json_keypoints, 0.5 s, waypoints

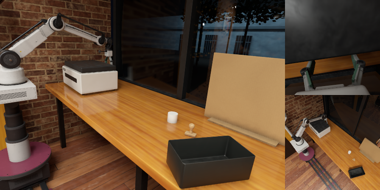R 886 24 224, 2 0 -100, 3 100 0, 113. Base. Camera -113 -1679 519, 63 72 -30, 76 -65 5
{"arm": {"points": [883.8, 24.6, 344.1, 883.6, -42.0, 224.3, 887.9, 90.7, 224.0]}, "base": [0.0, 0.0, 0.000]}

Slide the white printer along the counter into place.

{"arm": {"points": [852.8, 4.9, 348.1, 848.8, -61.7, 228.2, 857.1, 71.0, 228.0]}, "base": [0.0, -0.1, 0.000]}
